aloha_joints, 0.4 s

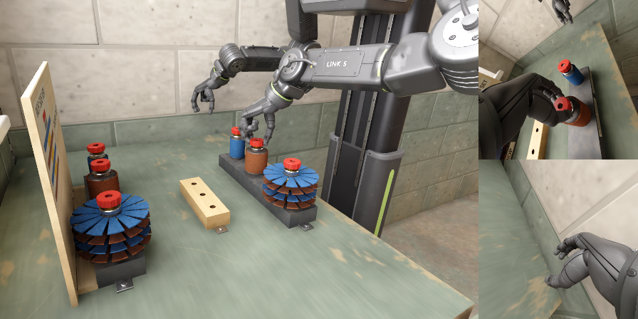R joints -33 14 3 125 -22 -75 67, 292 -344 112, 1 -2 -100, 54 -84 3, 41, tips 12 12 104, 20 66 105, 5 66 105, -8 34 56, -18 33 50. L joints 31 39 -88 120 14 -51 32, 292 9 120, 0 0 -100, -51 86 0, 24, tips 18 -19 104, 20 -56 105, 4 -56 104, -8 -34 50, -18 -33 45. Torso joints 932. Base. Camera 658 595 358, -44 -81 -39, -88 46 4
[0.547, 0.684, -1.529, 2.099, 0.252, -0.883, 0.550, 0.30, 0.018, -0.019, 0.104, 0.020, -0.056, 0.105, 0.004, -0.056, 0.104, -0.008, -0.034, 0.050, -0.018, -0.033, 0.045, -0.568, 0.248, 0.052, 2.173, -0.377, -1.305, 1.169, 0.51, 0.012, 0.012, 0.104, 0.020, 0.066, 0.105, 0.005, 0.066, 0.105, -0.008, 0.034, 0.056, -0.018, 0.033, 0.050, 0.932, 0.000, 0.000, 0.000]

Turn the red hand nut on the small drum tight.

[0.698, 0.694, -1.637, 2.059, 0.484, -0.751, 0.300, 0.11, 0.013, -0.056, 0.087, 0.017, -0.035, 0.097, 0.004, -0.039, 0.097, -0.008, -0.035, 0.048, -0.018, -0.034, 0.044, -0.568, 0.247, 0.051, 2.173, -0.377, -1.306, 1.169, 0.51, 0.012, 0.012, 0.104, 0.020, 0.066, 0.105, 0.005, 0.065, 0.105, -0.008, 0.034, 0.056, -0.018, 0.032, 0.050, 0.932, 0.000, 0.000, 0.000]
